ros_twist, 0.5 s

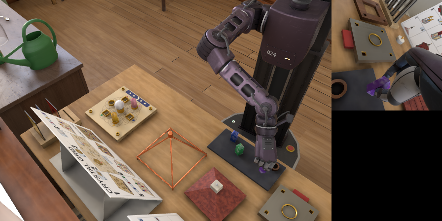R 523 141 74, 1 0 -100, 83 56 0, 9, tips 13 23 104, 13 53 105, 5 37 57, -8 34 51, -17 33 46. Base. Camera 1073 186 881, -52 -42 -75, -59 81 -5

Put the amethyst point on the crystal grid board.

twist: {linear: {x: 0.018, y: -0.227, z: 0.057}, angular: {x: 0.00, y: 0.01, z: -0.38}}
gripper: {position: 0.000}
thumb: {thumb_x: 0.002, thumb_y: 0.000, thumb_z: 0.000}
index: {index_x: 0.000, index_y: 0.000, index_z: 0.000}
middle: {middle_x: 0.000, middle_y: 0.000, middle_z: -0.007}
ring: {ring_x: -0.002, ring_y: 0.000, ring_z: -0.004}
little: {little_x: -0.001, little_y: 0.000, little_z: -0.006}
cmd_vel: {linear: {x: 0.000, y: 0.000}, angular: {z: 0.000}}
